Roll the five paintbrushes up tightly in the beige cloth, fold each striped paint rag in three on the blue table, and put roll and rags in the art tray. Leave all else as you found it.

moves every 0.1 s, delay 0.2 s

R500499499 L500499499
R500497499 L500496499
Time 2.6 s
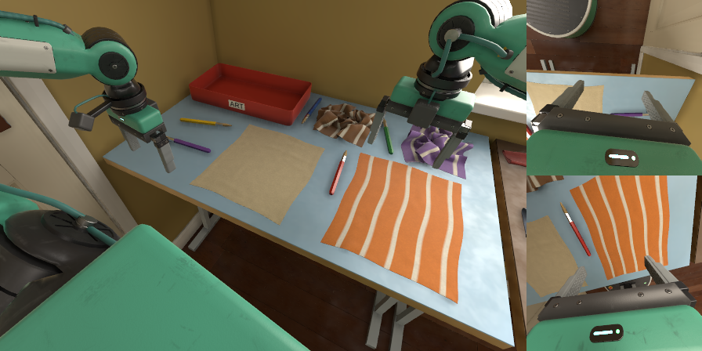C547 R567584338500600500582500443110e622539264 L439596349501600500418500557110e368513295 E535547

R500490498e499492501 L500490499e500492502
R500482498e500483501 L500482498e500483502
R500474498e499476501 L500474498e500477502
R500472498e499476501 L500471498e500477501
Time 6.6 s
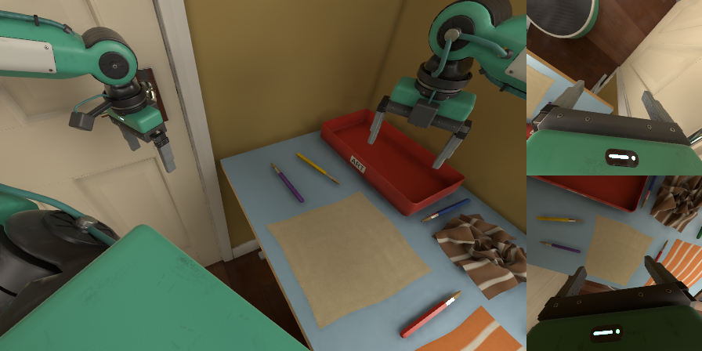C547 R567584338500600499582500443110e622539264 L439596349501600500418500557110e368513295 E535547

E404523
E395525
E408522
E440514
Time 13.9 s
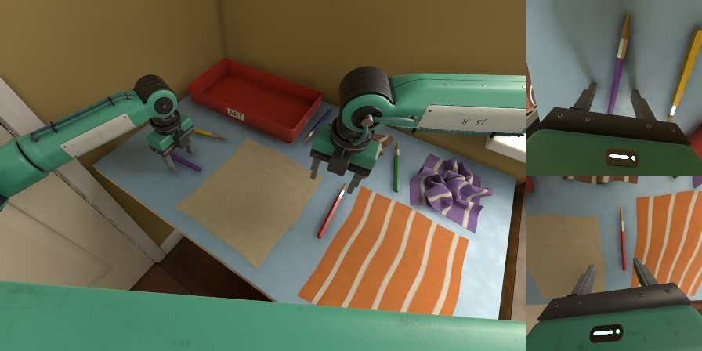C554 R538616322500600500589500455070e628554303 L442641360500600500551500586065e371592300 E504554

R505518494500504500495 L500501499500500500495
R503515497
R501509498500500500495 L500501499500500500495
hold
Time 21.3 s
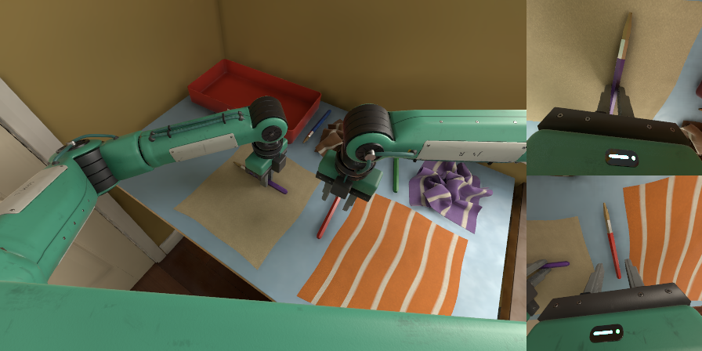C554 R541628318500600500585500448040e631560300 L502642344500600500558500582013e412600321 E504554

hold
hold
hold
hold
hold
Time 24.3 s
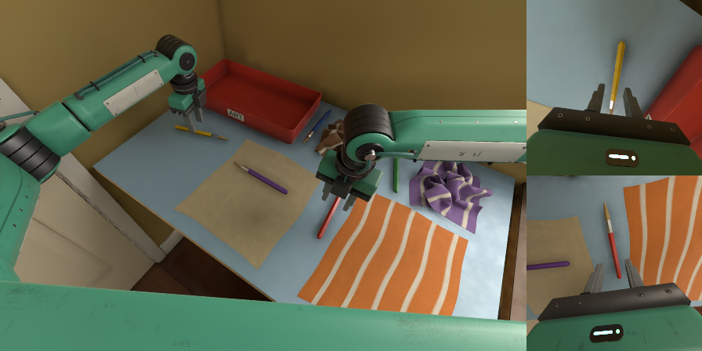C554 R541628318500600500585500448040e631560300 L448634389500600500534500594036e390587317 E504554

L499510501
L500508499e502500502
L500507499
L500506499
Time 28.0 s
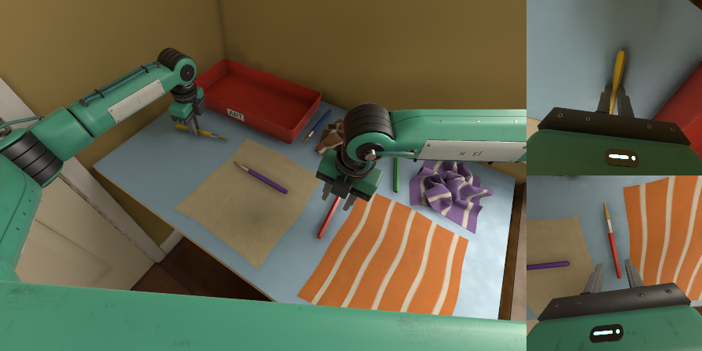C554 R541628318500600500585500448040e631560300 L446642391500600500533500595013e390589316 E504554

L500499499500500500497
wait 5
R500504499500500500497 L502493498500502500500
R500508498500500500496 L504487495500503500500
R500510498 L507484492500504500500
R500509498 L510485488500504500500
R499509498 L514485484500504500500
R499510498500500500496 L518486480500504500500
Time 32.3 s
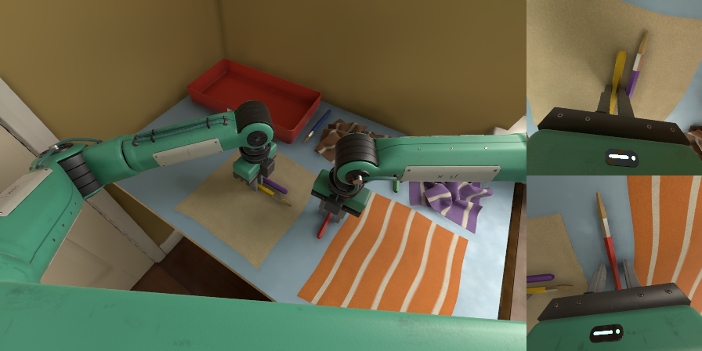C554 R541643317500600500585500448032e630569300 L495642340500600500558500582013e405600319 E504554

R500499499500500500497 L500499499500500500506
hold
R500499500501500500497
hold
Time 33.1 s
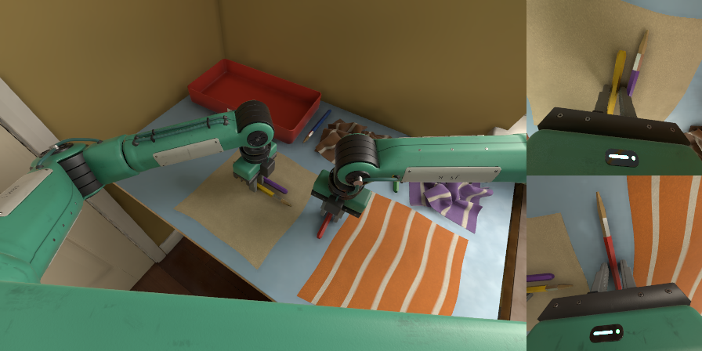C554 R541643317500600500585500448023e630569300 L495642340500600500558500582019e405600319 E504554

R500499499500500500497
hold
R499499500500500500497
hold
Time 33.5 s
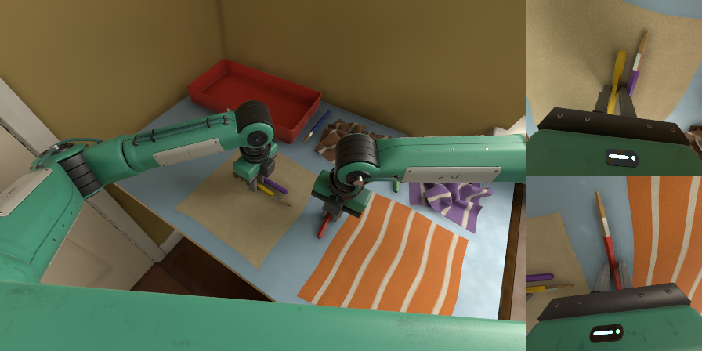C554 R541643317500600500585500448017e630569300 L495642340500600500558500582019e405600319 E504554

R499499499500500500497
hold
R500500499500500500497
R500500499500500500497
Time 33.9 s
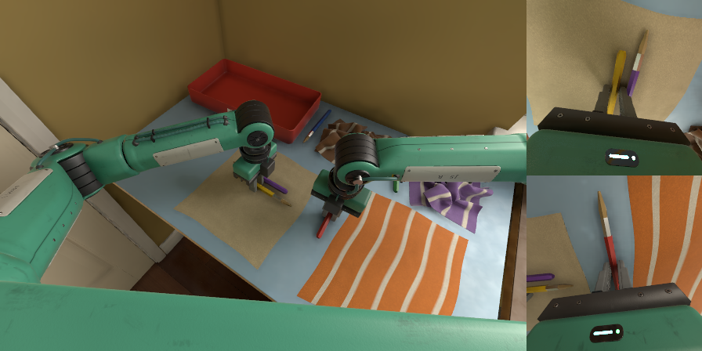C554 R541643317500600500585500448013e630569300 L495642340500600500558500582019e405600319 E504554

R500500499500500500497
R500500499500500500497
L500497499
L500492499
L500488499
R500500499500500499497 L499487499
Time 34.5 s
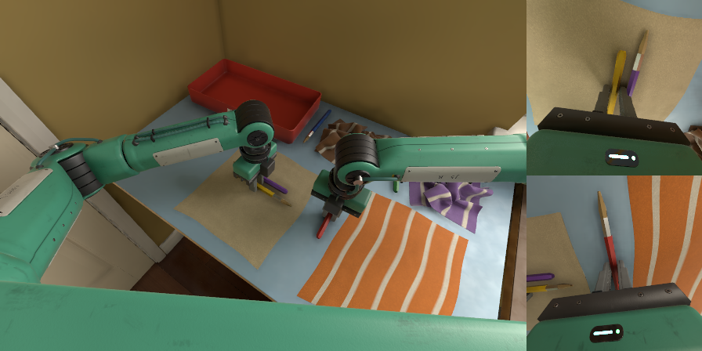C554 R541643317499600500585500448013e630569300 L495641340500600500558500582019e406600319 E504554

L499490500
L500494500
hold
hold
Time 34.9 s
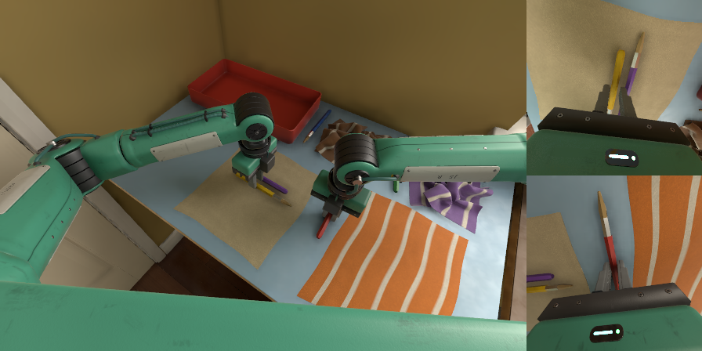C554 R541643317500600500585500448013e629569300 L495637340500600500558500582019e406598320 E504554

hold
R499496500e500494502 L497494503
R499491500500498500500 L494489509500500500506e495486505
R497488501500491500500 L490486516e493482506
R495488501500484500500 L488486523500500500510
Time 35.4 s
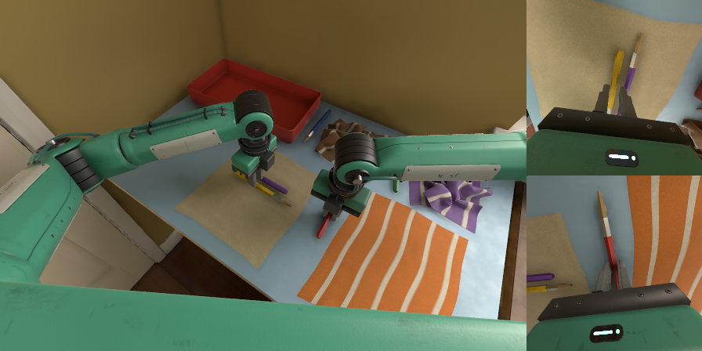C554 R541642317500600500585500448013e629568300 L494635341500600500558500582019e405598320 E504554

R492487503501481500500 L485486531
R489486505500480500500 L482487539500500500505
R485486508500480500500 L480489544
R482488509500480500500 L479490547501500500504
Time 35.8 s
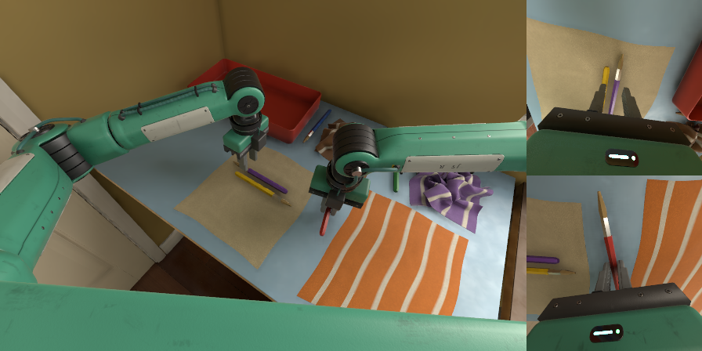C554 R539637318500600500595500468013e628564302 L489630352500600500558501582036e403591322 E504554

R479489510500480500500 L479491546
R476490512500481500500 L480492543
R474491513500481500500 L483495537
R473493514500480500500 L486496530
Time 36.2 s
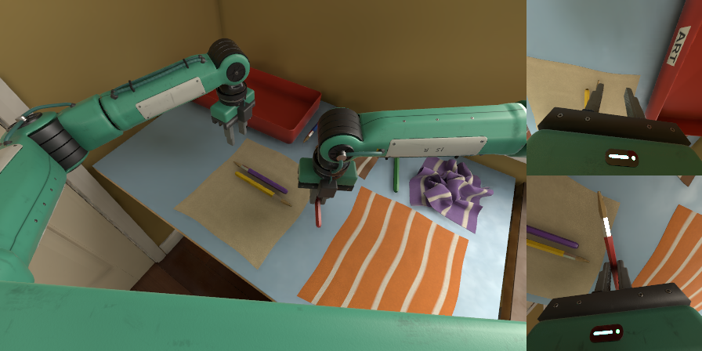C554 R530632323500600500600500500013e619561309 L479626373500600500558500582040e402584324 E504554

R472495515501480500500 L489498522
R472497514501480500500 L491498517
R473499514500480500500 L495498509
R474500514500480500500e472498513
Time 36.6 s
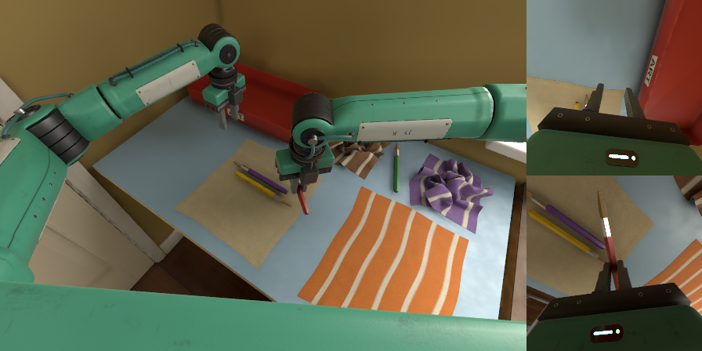C554 R518630330500600500596500529013e608560316 L474625384500600500558500582040e403582325 E504554

R476501512501481500500 L500499499
R479502511501481500500
R482504509500480500500
R485505508500480500500
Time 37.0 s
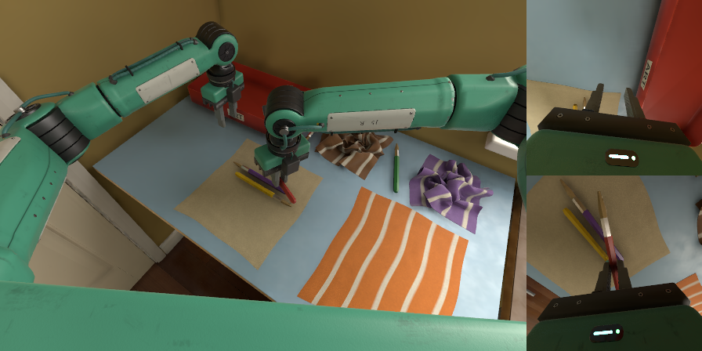C554 R509631335500600500586500552013e600559319 L474625385500600500558500582040e403582325 E504554

R488506506500480500500
R490506505500481500500
R493506504501486501500
R495506502501490501500
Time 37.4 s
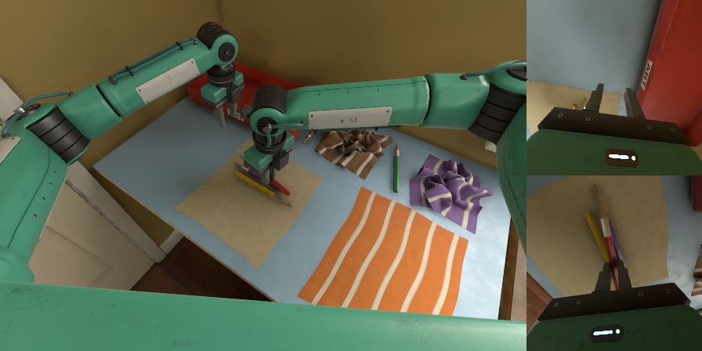C554 R503634338500600500567500574013e593560322 L474625385500600500558500582040e403582325 E504554

R498504501
hold
R500499499500500500500
hold
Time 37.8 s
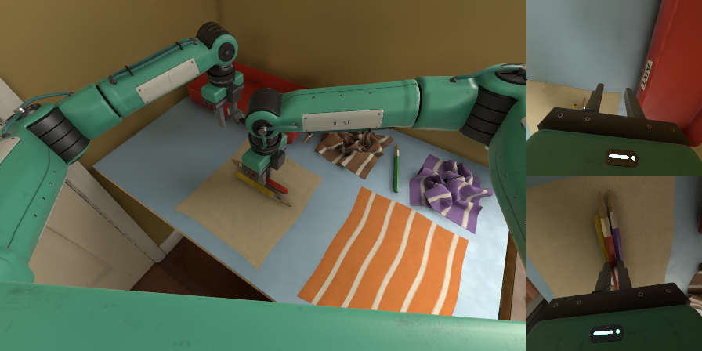C554 R501636339500600500558500582013e590562323 L474625385500600500558500582040e403582325 E504554

hold
R501501499
R501503499
R501505499
R500505499
R500504499
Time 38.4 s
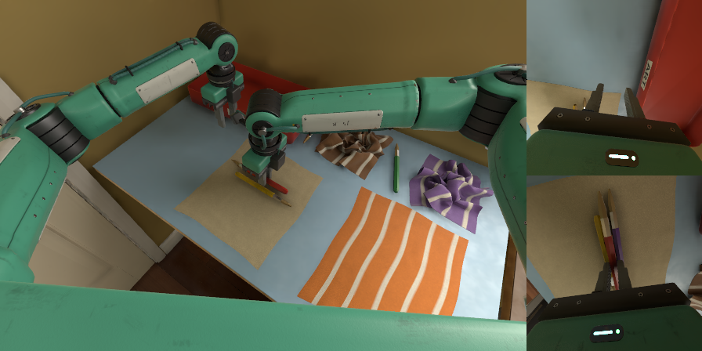C554 R501637339500600500558500582013e590562323 L474625385500600500558500582040e403582325 E504554

R500504499500500500507
hold
hold
hold
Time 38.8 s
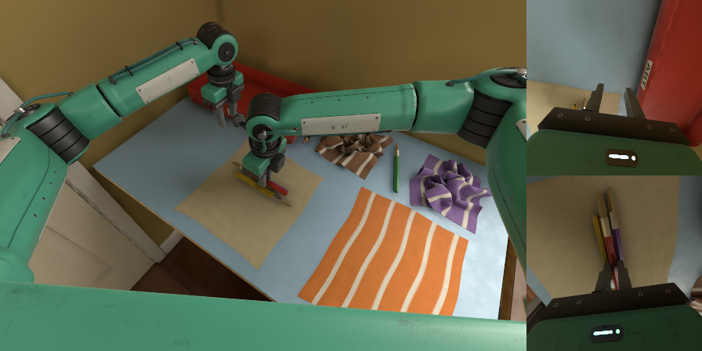C554 R501639339500600500558500582020e590564323 L474625385500600500558500582040e403582325 E504554

hold
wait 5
R501493499
R501488499500501500500
R504485500500505500500
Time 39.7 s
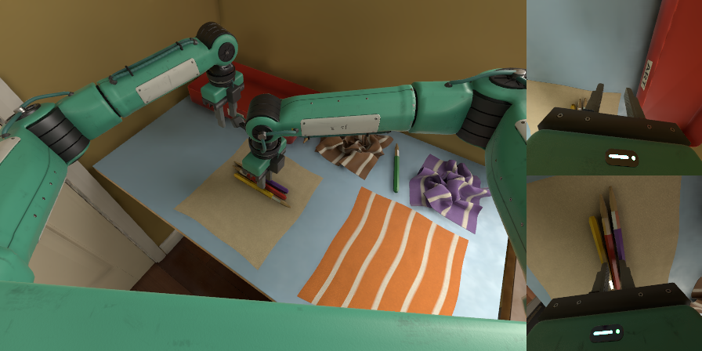C554 R501639339500600500558500582020e590564323 L474625385500600500558500582040e403582325 E504554

R507486500500511500500
R511486501500514500500
R515487501500514500503
R519488501500514500500
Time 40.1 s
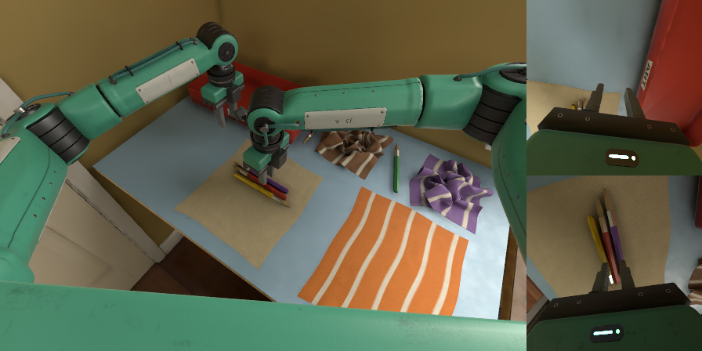C554 R503634340500600500564500577020e592561322 L474625385500600500558500582040e403582325 E504554

R523489502500514500504
R527490503500514500500
R531490503500514500500
R535490503500514500500
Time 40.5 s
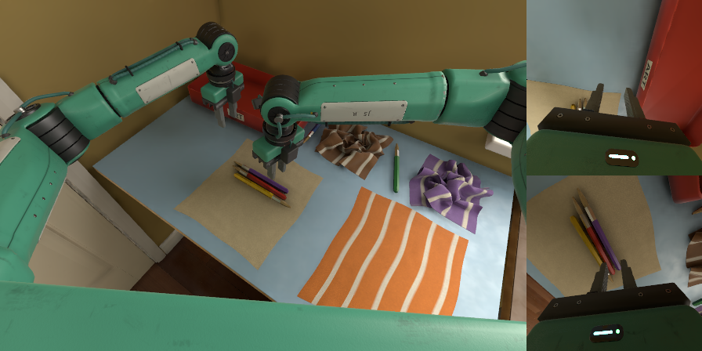C554 R510629340500600500578500563024e599559320 L474625385500600500558500582040e403582325 E504554

R539491504500514500504
R543492505500514500500e533493482
R547493505500514500500
R549494505500514500500
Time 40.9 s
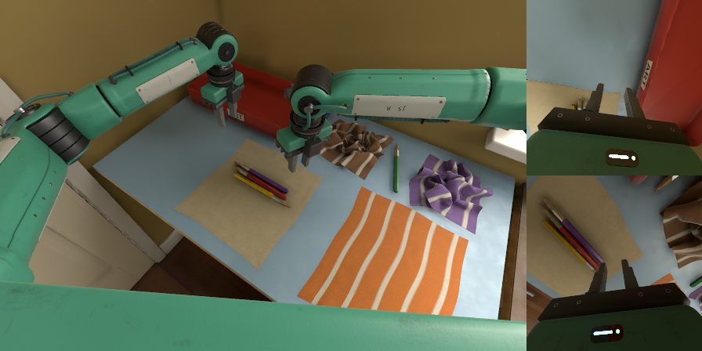C554 R524626342500600500589500545028e611557314 L474625385500600500558500582040e403582325 E504554

R550495506500514500503
R551497506500514500500
R551498506500514500500
R549500505500514499500
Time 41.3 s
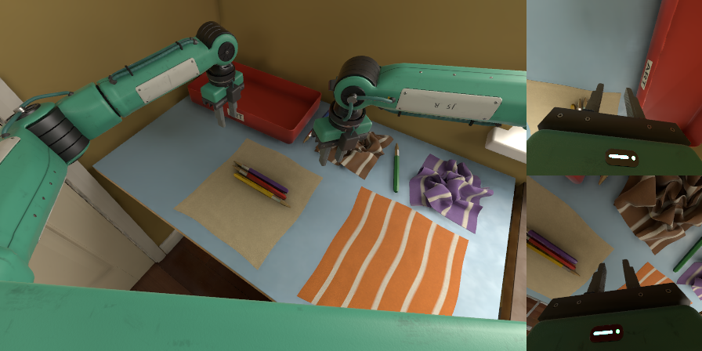C554 R544623345499600500596501526031e626554304 L474625385500600500558500582040e403582325 E504554

R547501505500514499503e522500476
R544503505500514500500e519500478
R542503505500514500500e518501479
R537505504500513500500e513502483
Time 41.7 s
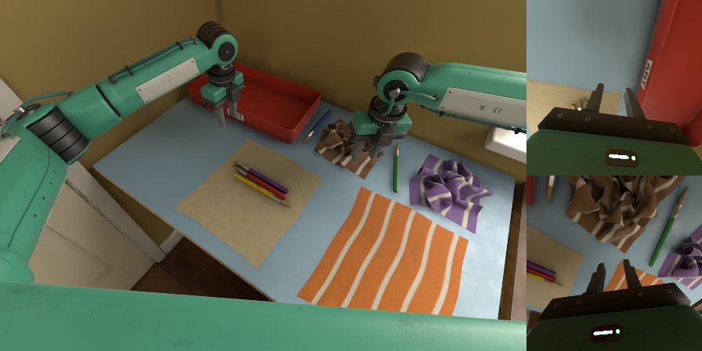C554 R565624348500600500600500506034e638555293 L474625385500600500558500582040e403582325 E504554

R533506504500514500500
R528507503500514500500
R525508502500514499500
R520508502500511499500
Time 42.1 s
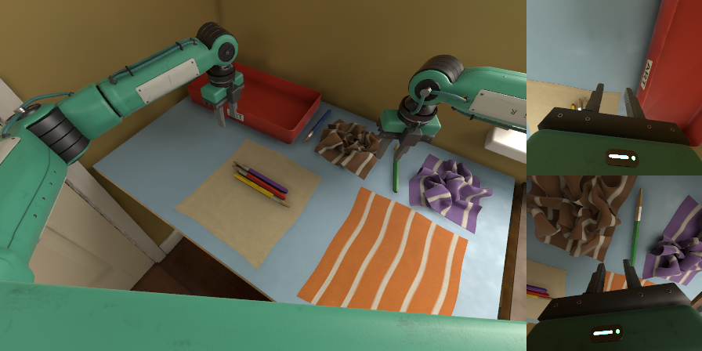C554 R581626350499600500599501486034e644555284 L474625385500600500558500582040e403582325 E504554

R516509502500509500500
R512510501501505500500
R509511500
R504507500
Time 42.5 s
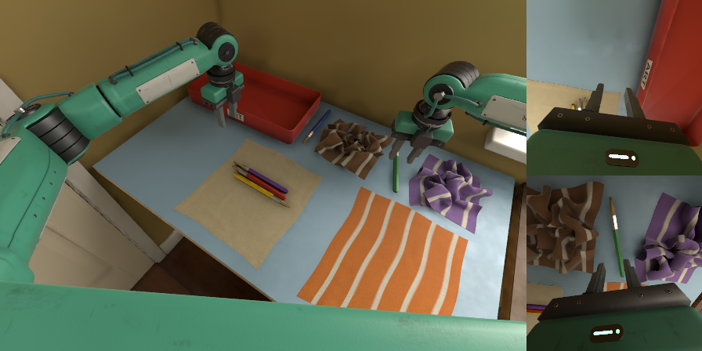C554 R590630351500600499595500470034e647557280 L474625385500600500558500582040e403582325 E504554

hold
hold
R499498499
hold
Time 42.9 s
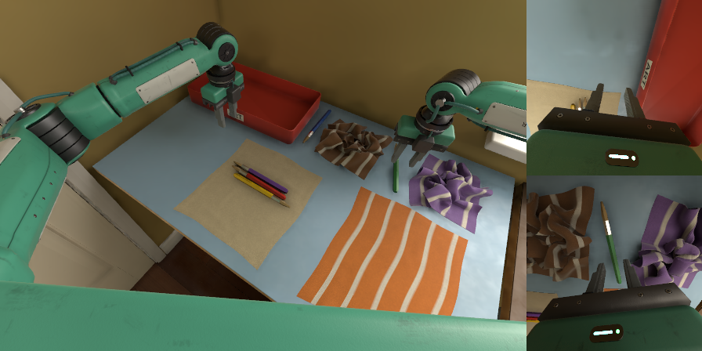C554 R592633351500600500595500468034e647558279 L474625385500600500558500582040e403582325 E504554

hold
R499505499500500500497
R498511498
R498515497
R498514498
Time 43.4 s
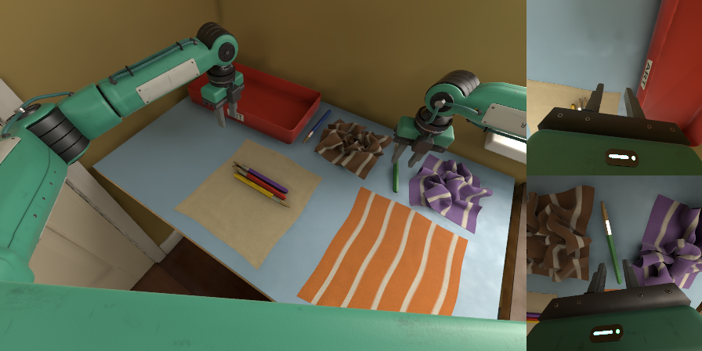C554 R592635351500600500595500468031e647558279 L474625385500600500558500582040e403582325 E504554

R499512498
R499508499
R499507499
R499506499
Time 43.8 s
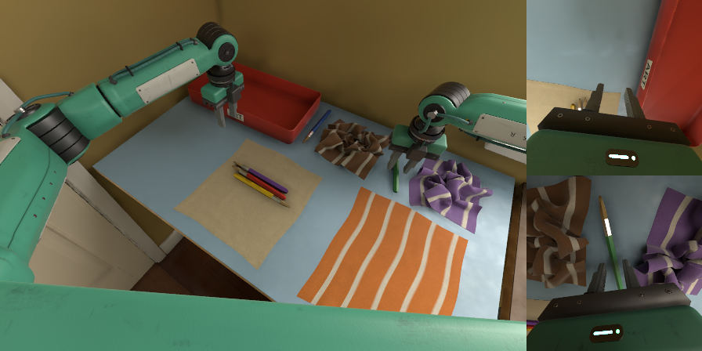C554 R592640351500600500595500468031e647561280 L474625385500600500558500582040e403582325 E504554

R500504499
hold
hold
R499498499500500500497
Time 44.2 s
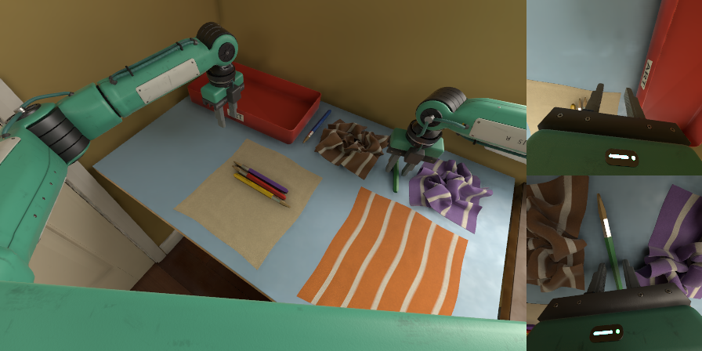C554 R592643351500600500595500468031e647562280 L474625385500600500558500582040e403582325 E504554

hold
hold
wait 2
R499499499500500500497
hold
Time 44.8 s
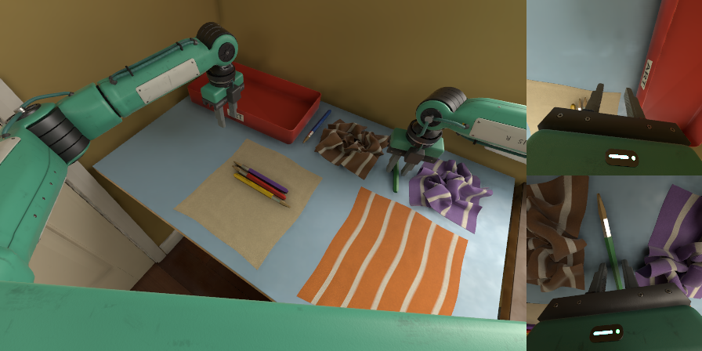C554 R592643351500600500595500468028e647562280 L474625385500600500558500582040e403582325 E504554

R499499499500500500497
hold
R500499499500500500497
hold
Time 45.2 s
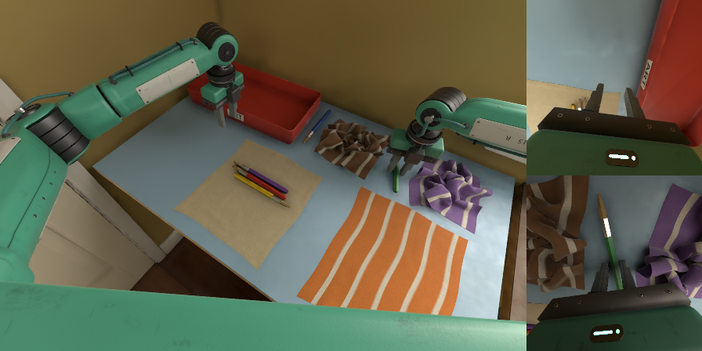C554 R592643351500600500595500468022e647562280 L474625385500600500558500582040e403582325 E504554

R500499499500500500497
hold
R499499500500500499497
hold
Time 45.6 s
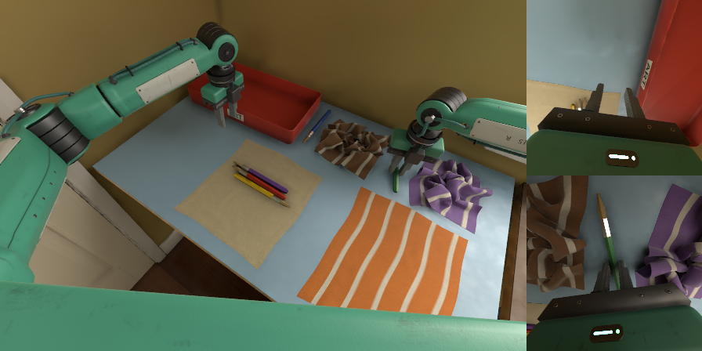C554 R592643350499600500595500468016e647562280 L474625385500600500558500582040e403582325 E504554

R499499499500500500497
hold
R500499499500500500497
R499499499500500500497
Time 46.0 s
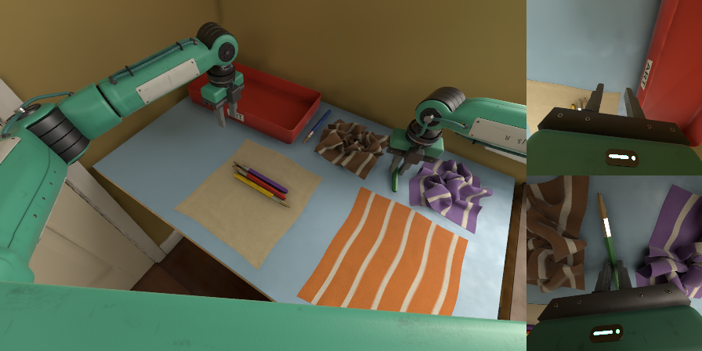C554 R592643351500600500595500468013e647562280 L474625385500600500558500582040e403582325 E504554

R499499499500500500497
hold
R500499499500500500497
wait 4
R497493499
R495487499
R491484499501496500500e498492504
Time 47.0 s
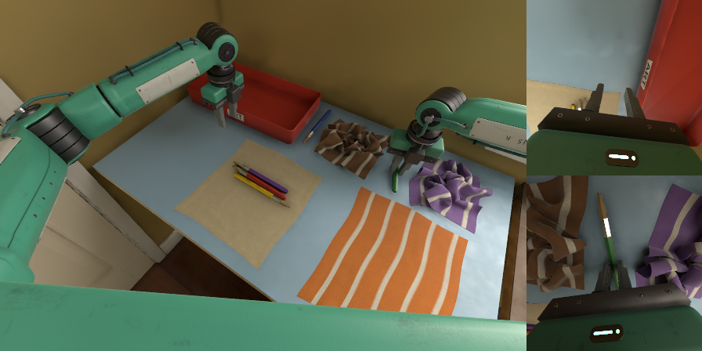C554 R592643350500600500595500468013e647562280 L474625385500600500558500582040e403582325 E504554

R487485498500492500500
R482486497500488500500
R478487496500486499500
R473488496500485499500
